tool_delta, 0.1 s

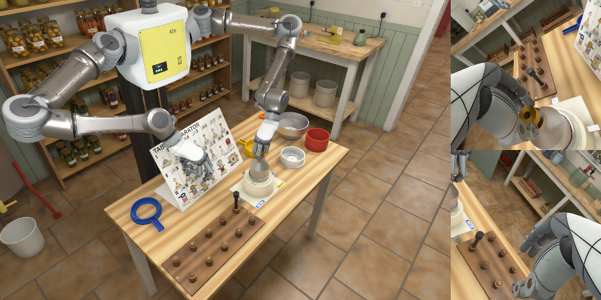R -105 690 727, 0 100 0, 95 0 -32, 48, tips 13 19 134, 25 83 135, 7 83 135, -11 43 71. L 137 777 941, 0 100 0, 46 0 89, 26, tips 15 -29 134, 26 -70 136, 7 -72 135, -11 -47 60. Base. Camera 971, -1 63 78, 100 1 0

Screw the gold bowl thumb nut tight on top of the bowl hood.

R500500500500500500501t500499500m500501500r500501499 L498501500499500518485t500486497i499507498m500507498r500501501
